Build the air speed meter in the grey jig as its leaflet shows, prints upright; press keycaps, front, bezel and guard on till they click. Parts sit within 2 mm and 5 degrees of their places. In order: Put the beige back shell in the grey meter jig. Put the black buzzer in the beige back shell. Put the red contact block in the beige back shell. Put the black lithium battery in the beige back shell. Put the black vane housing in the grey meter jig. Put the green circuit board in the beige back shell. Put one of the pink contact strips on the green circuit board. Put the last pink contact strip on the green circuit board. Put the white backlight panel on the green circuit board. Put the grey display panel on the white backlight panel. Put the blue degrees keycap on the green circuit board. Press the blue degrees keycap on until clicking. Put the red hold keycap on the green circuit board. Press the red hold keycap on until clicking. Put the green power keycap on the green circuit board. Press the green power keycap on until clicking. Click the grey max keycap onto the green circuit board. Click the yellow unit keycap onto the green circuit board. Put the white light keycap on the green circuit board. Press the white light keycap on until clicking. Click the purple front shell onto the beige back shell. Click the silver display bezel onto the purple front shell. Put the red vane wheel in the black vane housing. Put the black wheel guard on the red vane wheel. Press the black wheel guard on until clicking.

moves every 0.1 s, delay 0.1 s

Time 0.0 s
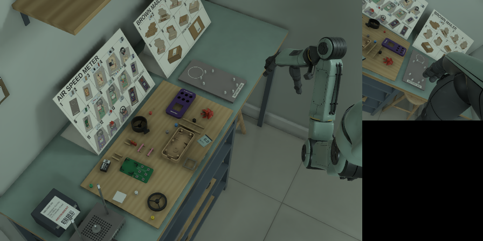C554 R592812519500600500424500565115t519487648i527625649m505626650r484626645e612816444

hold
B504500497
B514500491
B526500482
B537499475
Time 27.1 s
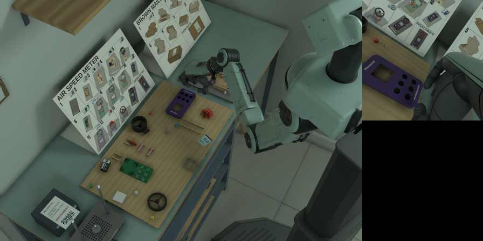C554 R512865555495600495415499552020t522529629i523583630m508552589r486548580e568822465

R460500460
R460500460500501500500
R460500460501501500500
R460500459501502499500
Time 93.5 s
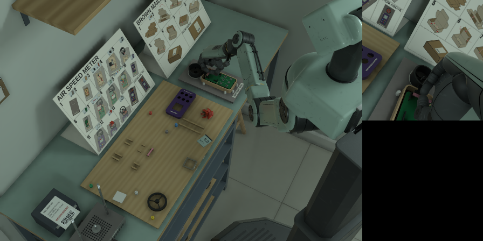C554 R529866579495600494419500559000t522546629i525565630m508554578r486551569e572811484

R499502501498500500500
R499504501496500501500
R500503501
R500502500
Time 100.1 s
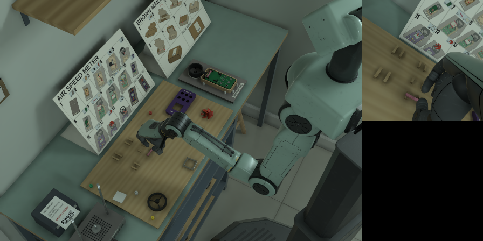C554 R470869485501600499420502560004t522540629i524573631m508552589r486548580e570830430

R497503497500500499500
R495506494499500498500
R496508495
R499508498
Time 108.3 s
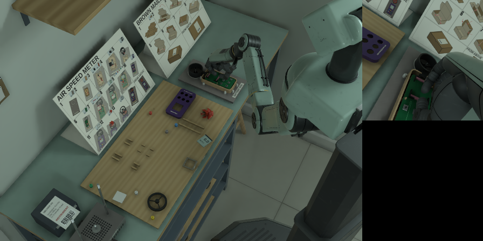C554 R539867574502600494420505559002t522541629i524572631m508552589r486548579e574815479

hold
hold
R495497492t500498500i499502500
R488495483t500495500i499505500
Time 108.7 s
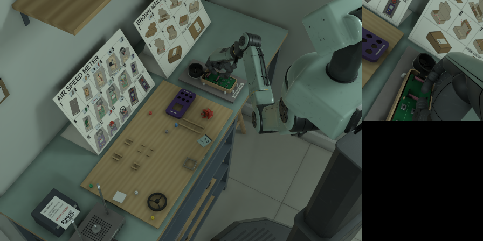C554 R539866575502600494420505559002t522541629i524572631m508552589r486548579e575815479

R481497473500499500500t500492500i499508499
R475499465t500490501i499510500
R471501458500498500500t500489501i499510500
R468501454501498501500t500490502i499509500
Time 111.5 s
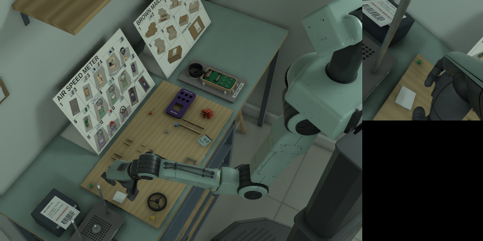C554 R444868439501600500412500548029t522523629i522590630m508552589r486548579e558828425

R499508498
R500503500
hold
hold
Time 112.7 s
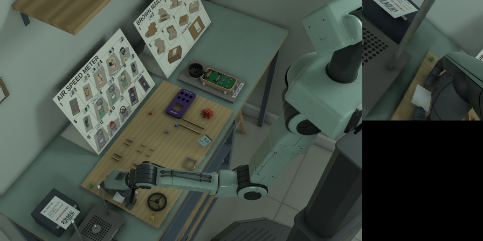C554 R443877436501600499412501547029t522523629i522589630m508552589r486548579e557828425

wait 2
Rt500503500i500497500
Rt500506500i501494501
Rt500509500i501491501
Rt500511500i501490501
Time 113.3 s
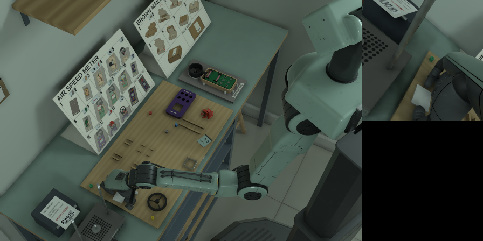C554 R443877436501600499412501547026t522524629i522588630m508552589r486548579e557828425

Rt500500499i500499499
Rt500502498i500498498m500500498r500501498
Rt501504497i501495497m500500496r500500496
Ri501496498
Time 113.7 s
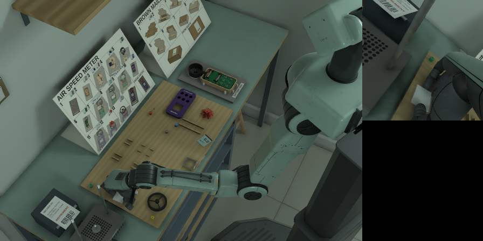C554 R443877436501600499412501547019t522529629i523583631m508552589r486548579e557828425

R500497500t501506499i501494499m500500496r500500497
R500491500m500500496r500500497
R502482503500501500500i501493498m500500496r500500497
R506474509500503500500t500506498m500500496r500501497
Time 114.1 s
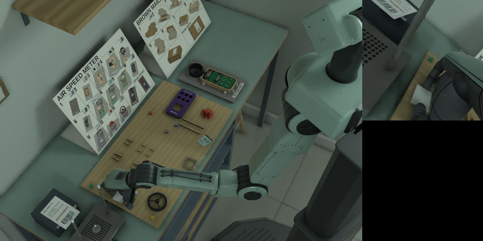C554 R443875436501600499412501547019t523529629i523583631m508552583r486548574e557828425

R514476522500507500500m500500496r500501497
R524484538500513500500
R531492549500517500500m500501497r500501497
R533498552500518500500
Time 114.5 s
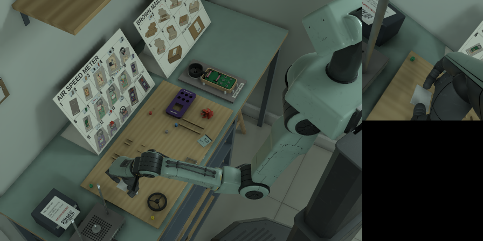C554 R447866443500600499416500554019t523529629i523582631m508553578r486549571e560829426

R534501551501517499500
R534500552501517499500m500501499r500502499
R533500552501518499500
R533501552501518499500
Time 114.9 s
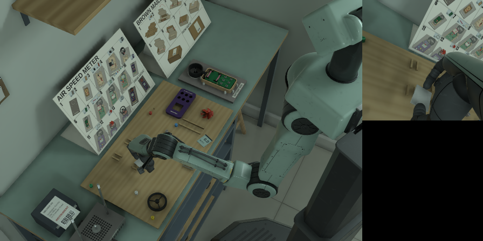C554 R462865465500600499433501574020t523529629i523582631m508554576r486550568e568830428

R534501552501518499500
R534500552501518499500
R533500552501518500500
R533500552501518500500
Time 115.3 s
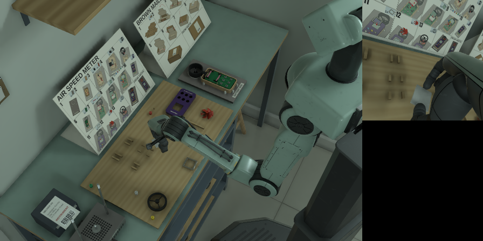C554 R479865491500600498459501591020t523529629i523582631m508554575r486552568e570830429

R533500552501518499500
R534500552501518499500
R534500552501518499500
R533500553501518499500
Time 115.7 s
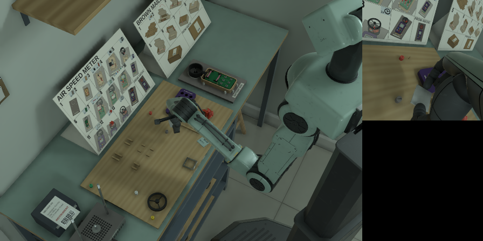C554 R494865514499600498485502599020t523529629i523582631m508554575r486552568e569830434

R533500552501518499500
R534500552502518499500
R534500553502518499500
R533500552501517499500
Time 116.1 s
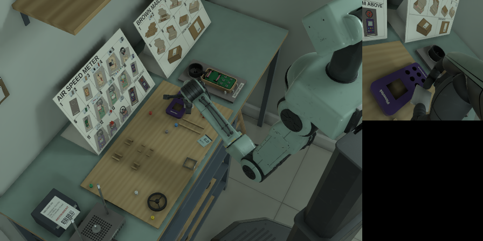C554 R507865534499600498509502600020t523529629i523582631m508554575r486552568e564828443

R533500552501518499500
R533500552501518499500
R531499549501516499500
R527499543501514499500
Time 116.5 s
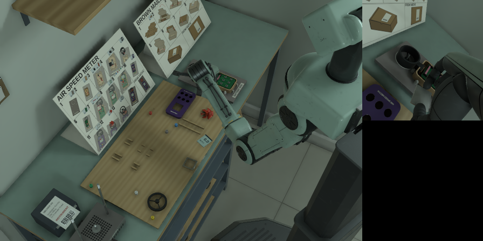C554 R524865560499600499539501592020t523529629i523582631m508554575r486552568e560823458

R521501533501511500500
R514503522501508500500
R507503512501505499500
R503501505
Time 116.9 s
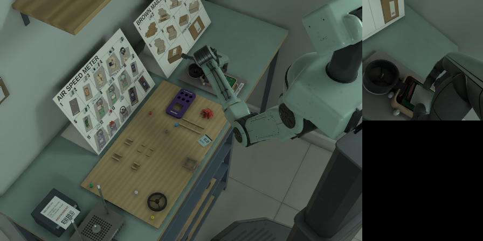C554 R534866575499600499554502584020t523529629i523582631m508554575r486552568e558817470

R500500501501500500500
hold
hold
R501503499502499502500
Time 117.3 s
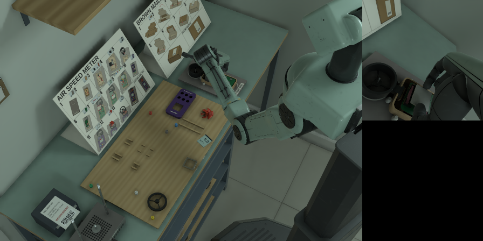C554 R534866576499600500555501583020t523529629i523582631m508554575r486552568e558817471

R501505499503499503500
R501504500
R500502500501500501500
R500502500
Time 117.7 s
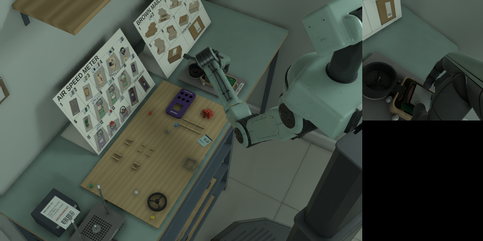C554 R535868576497600502555500584020t523529629i523582631m508554575r486552568e560818469

R500502500500501500500
hold
R500501500500499500500
R500501500500498500500
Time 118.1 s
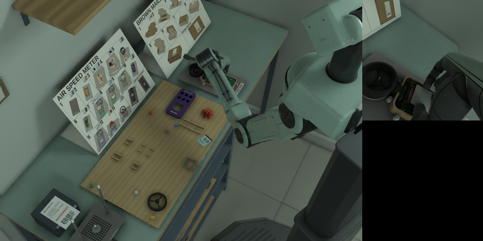C554 R535868576497600503555500583020t523529629i523582630m508554575r486552568e560818469

R500500500500498500500
R499500499
R499500499500501500500
R500500500
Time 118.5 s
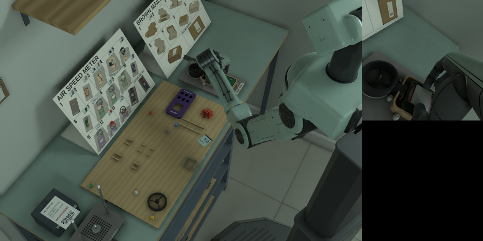C554 R534869576496600503553500585020t523529629i523582631m508554575r486552568e560819468

hold
hold
hold
R500501501499501501500
R499501501498501501500
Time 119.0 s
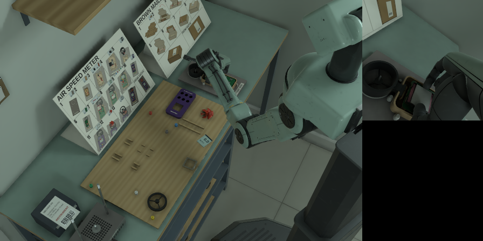C554 R534869576496600503554500584020t523529629i523582631m508554575r486552568e560819469

R500501500498500500500
R501501499
hold
R500501500
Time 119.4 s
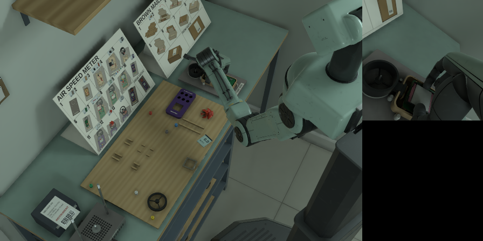C554 R534869576496600500555502584020t523529629i523582631m508554575r486552568e560818470

hold
R500502500
hold
hold
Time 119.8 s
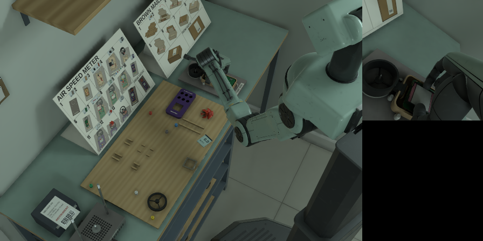C554 R534870576496600500555502584020t523529629i523582631m508554575r486552568e560818470

R500500500
hold
Rt499506498i501494498
Rt499503499i500497499
Rt501500500i500501500
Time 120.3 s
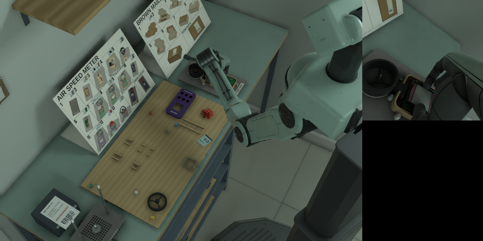C554 R535870576496600500555502584020t523529629i523582630m508554575r486552568e560818470

Rt501499500
Ri500501500
Rt500498500i500502500m500500501r500500501
Rt499495500i499505500m500499505r500498504
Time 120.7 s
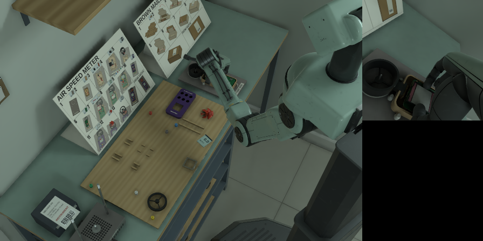C554 R534870576496600500555502584022t523528629i523583630m508554575r486552568e560818470

Ri499505500m500498509r500497507
Ri499504500m500498509r500497508
Rm500500507r500499506
Ri500502500m500500505r500500504
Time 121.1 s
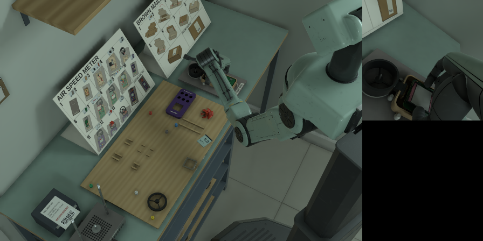C554 R534870576496600500555502584028t522523629i522588630m508552585r486549576e560818470

R500498500r500500503
R500494500
R502492499i500499500
R504492497
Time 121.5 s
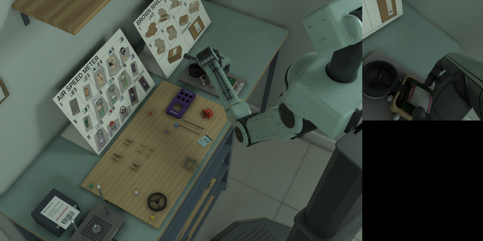C554 R535868576496600500555502584028t522523629i522590630m508552589r486548579e560818470

R503494497
hold
hold
R500492501
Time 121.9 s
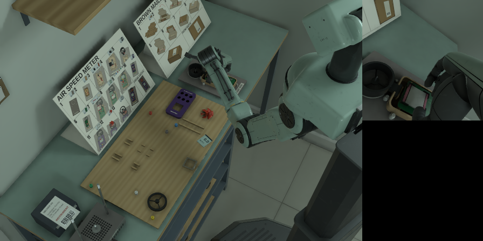C554 R536866575496600500555502584028t522523629i522589630m508552589r486548580e560818469

R501482500
R501473500
R500469500
R499474500
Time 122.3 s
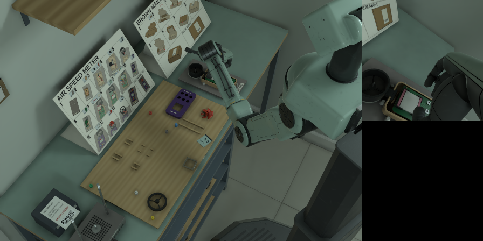C554 R536857575496600501555502584028t522523629i522589630m508552589r486548580e560818470

R499483500
R500491501
hold
hold
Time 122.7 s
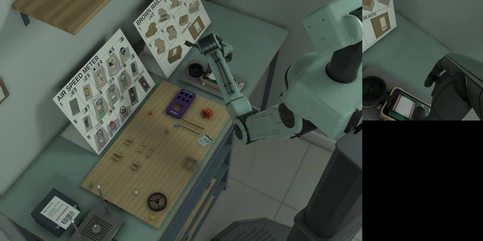C554 R536850575496600500555502584028t522523629i522589630m508552589r486548580e559817472

hold
B499500501
B494500509
B485500522
R499499498 B476499533
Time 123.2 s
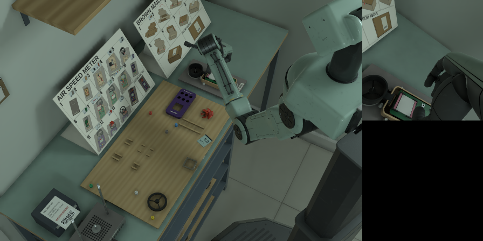C554 R533851574496600500553502585028t522523629i522589630m508552589r486548580e559817470

B470499538
R501498497 B469499537
B473500533
B480500523
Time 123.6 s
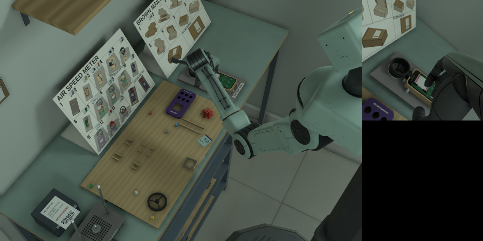C554 R520850554496600500541502591028t522523629i522589630m508552589r486548580e559817456

B490501511
R500501502
hold
hold
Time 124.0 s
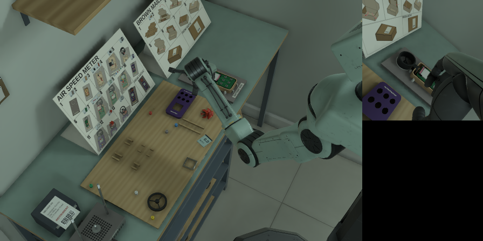C554 R518850547496600500537502593028t522523629i522589630m508552589r486548580e561817450

hold
hold
R500500500
hold
